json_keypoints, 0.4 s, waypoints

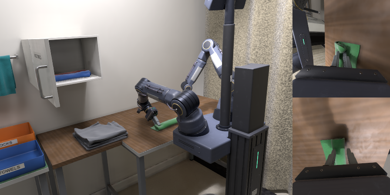R 431 -138 51, 14 0 -99, -99 -3 -14, 35. L 455 85 28, -77 -2 -64, 64 2 -77, 11. Base. Camera -718 958 665, 80 -53 -28, -57 -82 -6
{"right": {"points": [414.1, -138.4, 169.8, 458.1, -137.4, 54.7, 403.2, -139.3, 47.1]}, "left": {"points": [547.7, 87.0, 104.5, 465.3, 85.0, 15.9, 445.4, 84.3, 40.0]}, "base": [0.0, 0.0, 0.000]}

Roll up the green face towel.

{"right": {"points": [414.3, -138.7, 145.4, 460.2, -136.9, 31.1, 405.4, -139.0, 22.5]}, "left": {"points": [547.6, 87.1, 104.3, 464.7, 85.1, 16.3, 446.0, 84.4, 38.9]}, "base": [-0.1, 0.3, 0.000]}
